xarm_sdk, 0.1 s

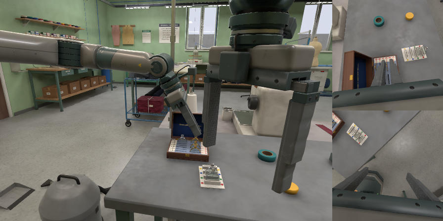R 666 -282 206, 0 0 -100, 0 -100 0, 128. L 836 39 95, 39 -30 -87, -61 -80 1, 14. Camera 431 -465 364, 47 84 -29, 87 -48 1
right.set_servo_cartesian([665.9, -281.7, 206.0, -180.0, 0.1, -0.1])
right.set_gripper_position(850)
left.set_servo_cartesian([836.4, 38.6, 95.2, 179.7, -29.8, -37.2])
left.set_gripper_position(93)

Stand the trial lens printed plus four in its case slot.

right.set_servo_cartesian([665.7, -281.9, 206.1, -180.0, 0.1, -0.1])
left.set_servo_cartesian([816.1, -12.7, 112.5, 179.9, -27.5, -36.3])
